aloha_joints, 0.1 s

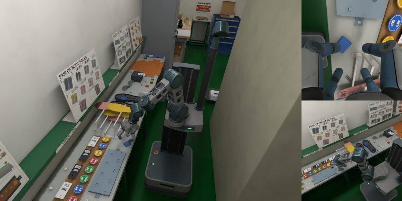R joints 7 38 10 123 20 37 72, 401 -337 927, -10 -30 -95, -64 -71 29, 72, tips 0 -46 158, 44 0 157, 0 45 157, -45 0 157. Torso joints 577. Base. Camera 1287 -46 1855, -82 -13 -56, -19 98 5
[0.124, 0.665, 0.176, 2.145, 0.354, 0.641, 1.259, 0.45, 0.000, -0.046, 0.158, 0.044, 0.000, 0.157, 0.000, 0.045, 0.157, -0.045, 0.000, 0.157, 0.577, 0.000, 0.000, 0.000]

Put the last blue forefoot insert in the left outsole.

[0.212, 0.651, 0.149, 2.148, 0.214, 0.701, 1.007, 0.45, 0.000, -0.045, 0.157, 0.045, 0.000, 0.157, 0.000, 0.045, 0.157, -0.045, 0.000, 0.157, 0.577, 0.000, 0.000, 0.000]
